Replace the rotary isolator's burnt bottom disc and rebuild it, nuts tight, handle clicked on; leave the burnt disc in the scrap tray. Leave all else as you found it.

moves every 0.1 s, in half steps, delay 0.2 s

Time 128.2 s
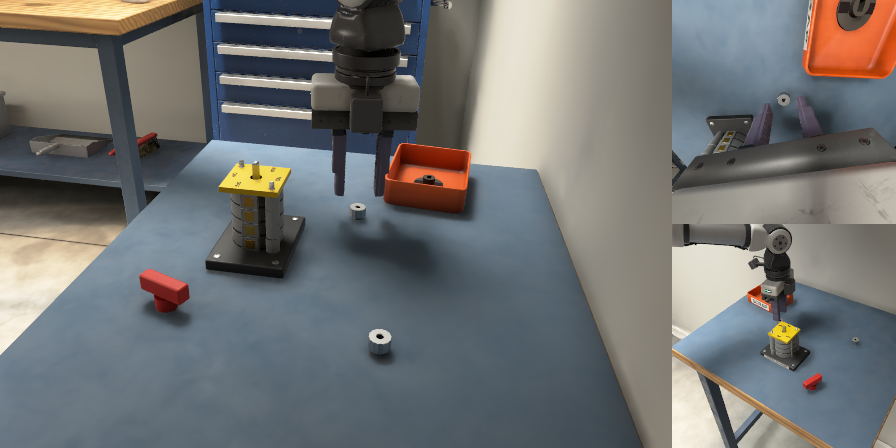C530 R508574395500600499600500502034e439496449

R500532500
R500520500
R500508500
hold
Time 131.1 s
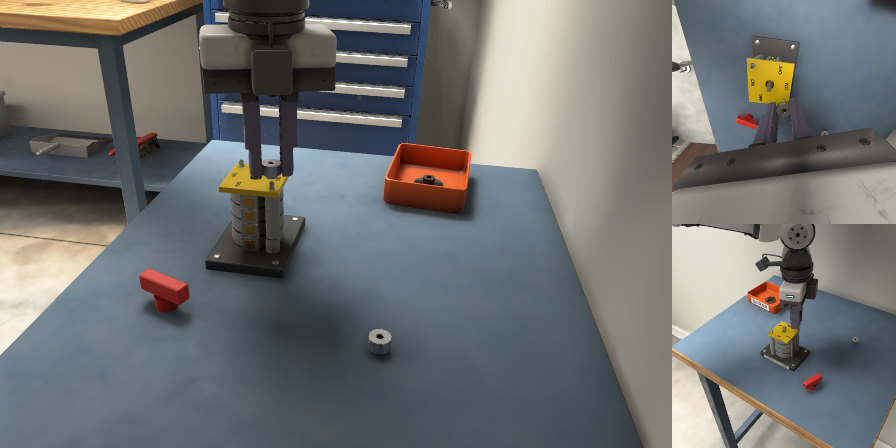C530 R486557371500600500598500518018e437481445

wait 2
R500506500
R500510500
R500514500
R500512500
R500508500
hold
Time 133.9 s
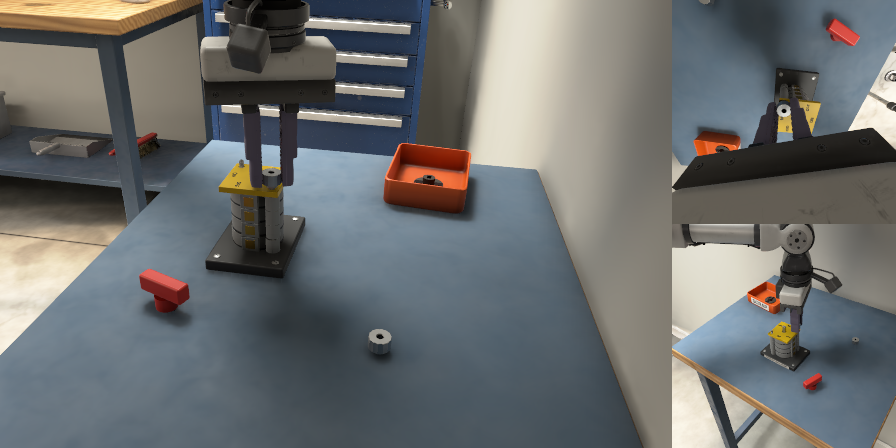C530 R486560371500600499400500503018e439497448

R500502500500620500500
R500502500500620500500
R500502500501618499500
R500502500501618499500
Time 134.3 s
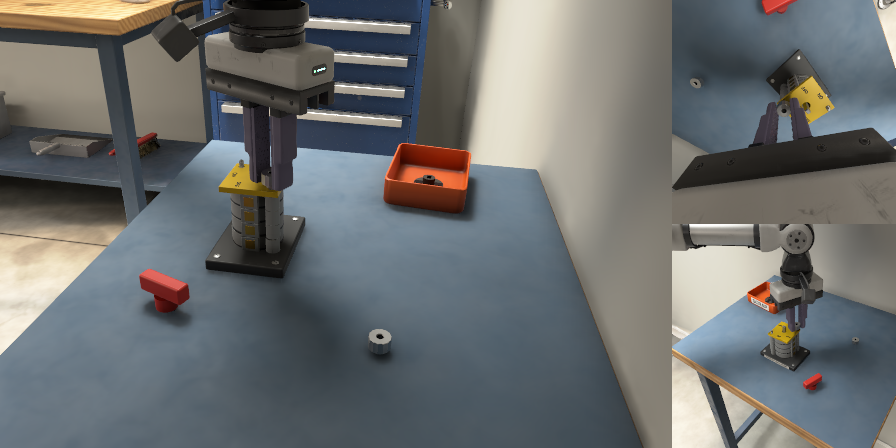C530 R486560371500600499427500568018e440498448

R501502499500618500500
R501500499501618501500
R501500499501618501500
R501500499500618500500
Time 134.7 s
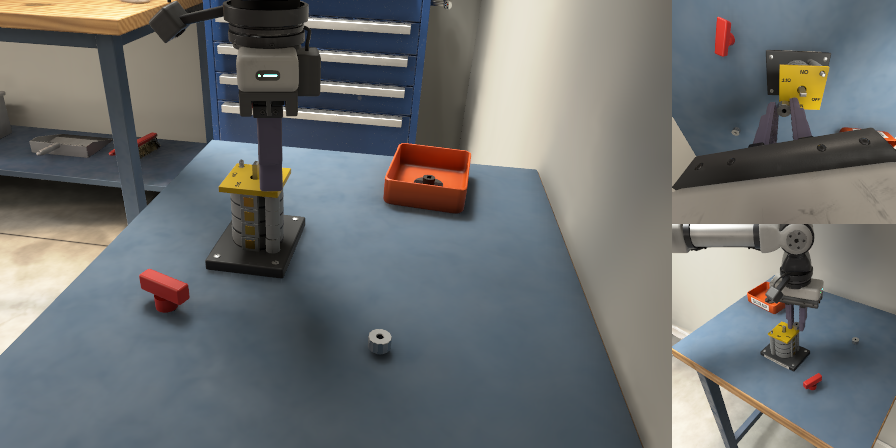C530 R486560371500600499499501600018e440500449

R501500499500612500510
R501500499500574500506
hold
hold
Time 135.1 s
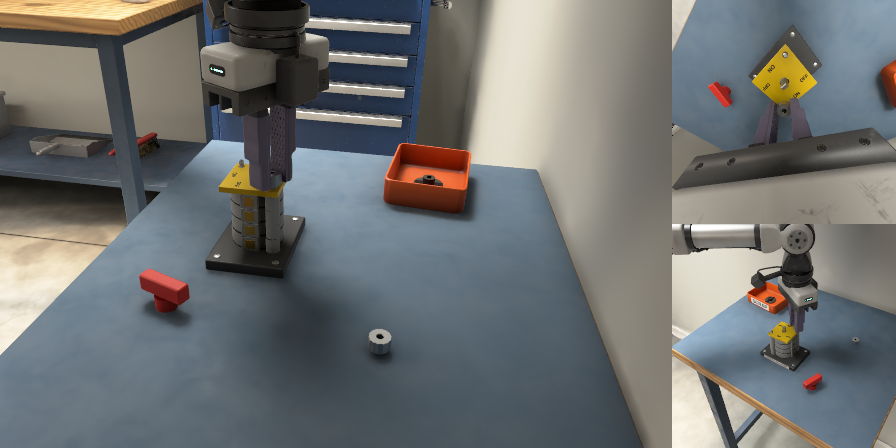C530 R486560371499600500570500572018e440501448

R501500499499500499500
hold
R500500500
hold
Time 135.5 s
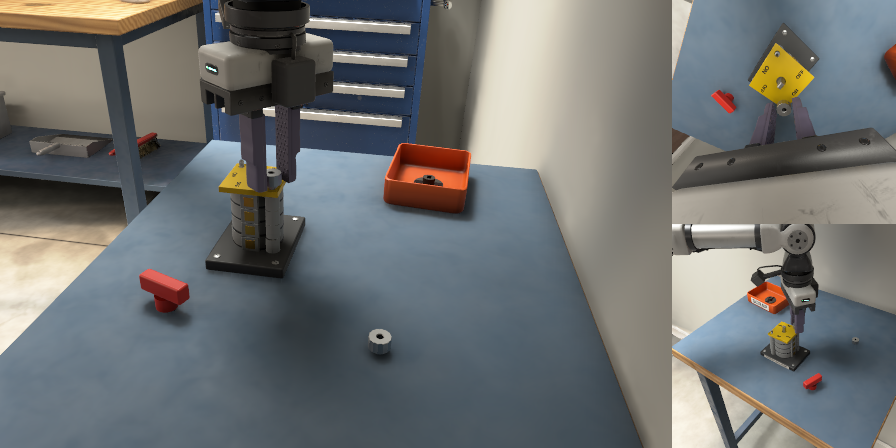C530 R486560371500600500574500567024e440502448

hold
R500500500500454500500
R500500500500410500500
R500500500500384500500
R500500500500382500500
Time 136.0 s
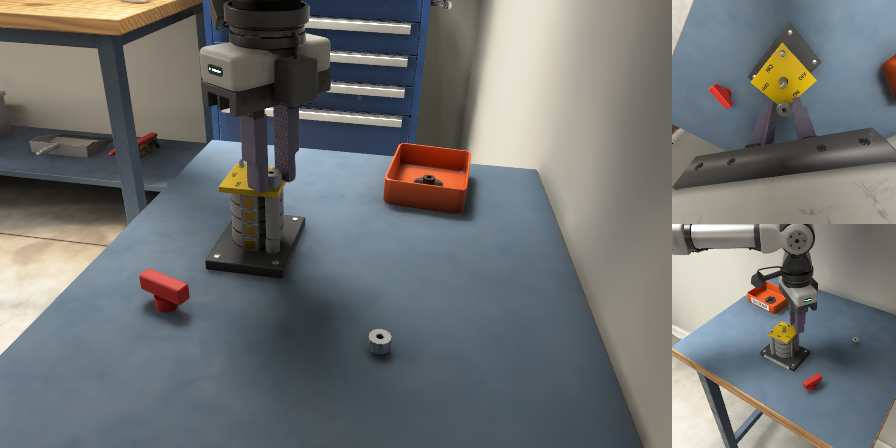C530 R486560371500600500560500580024e440501448

R500500500500382500500e500500500
R500500500500384500500
R500500500500384500500
R500500500500382500500
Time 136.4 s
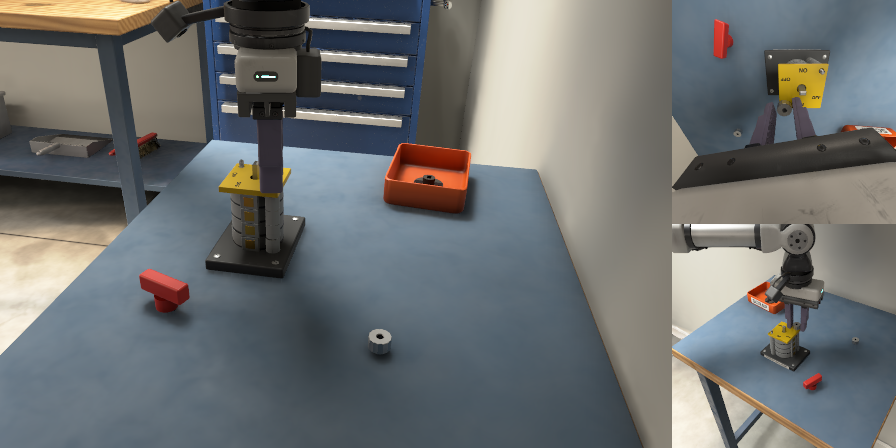C530 R486560371500600500473500596024e440500448

R500500500500382500500
R500500500499382499500
R500500500499382499500
R499500501500382500500
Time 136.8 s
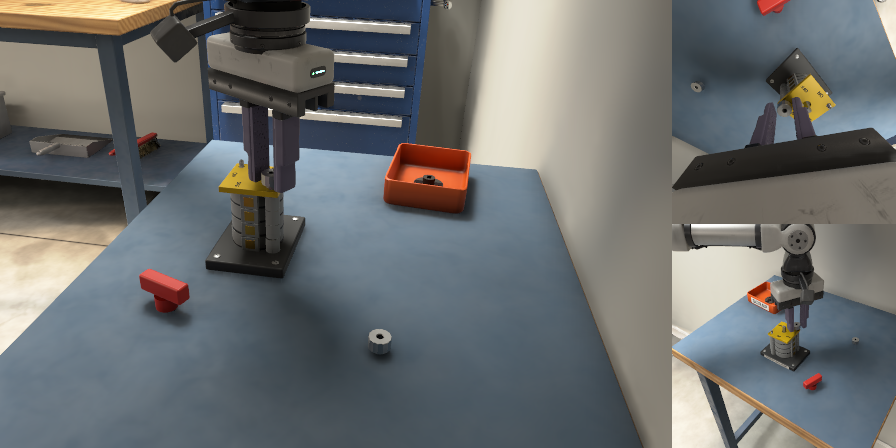C530 R486560371500600500412500547024e440498448

R500500500500382500500
R500500500500384500500
R500500500499384499500
R500500500499382499500
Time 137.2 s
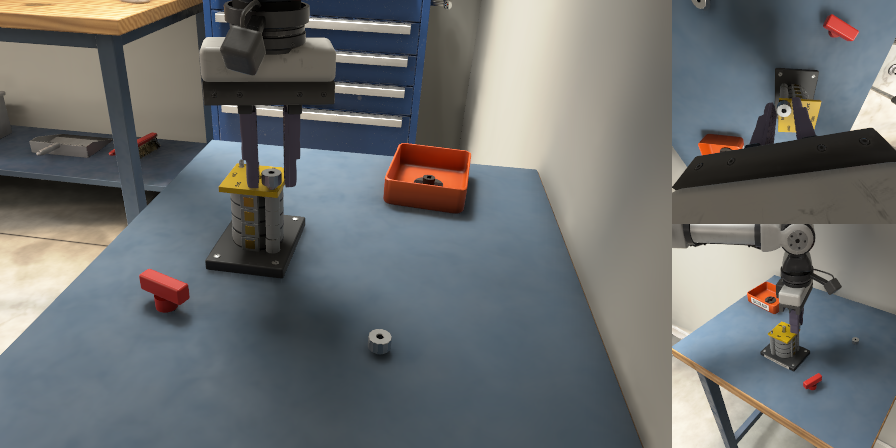C530 R486560371500600500405500468024e439496448

R500500500500382500500
R500500500500382500500
R500500500500382500500
R500500500500382500500
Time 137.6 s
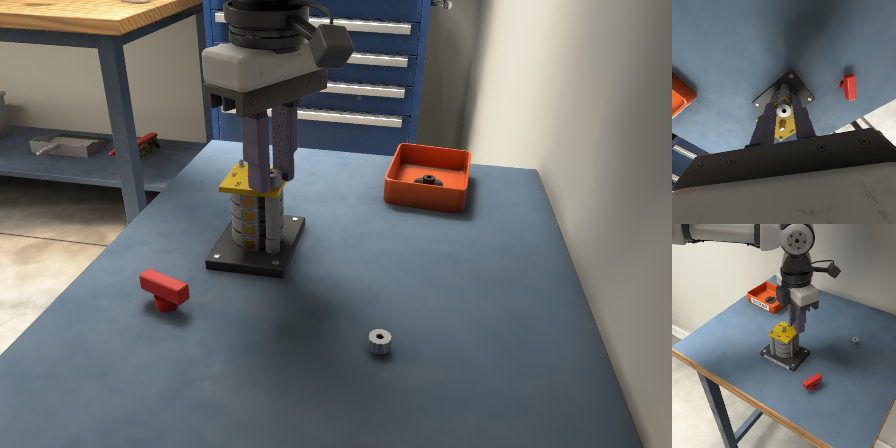C530 R486560371500600500449500414024e439493448

R500500500500384500500e497490500
R500500500499384499500
R500500500499382499500
R500500500500382500500
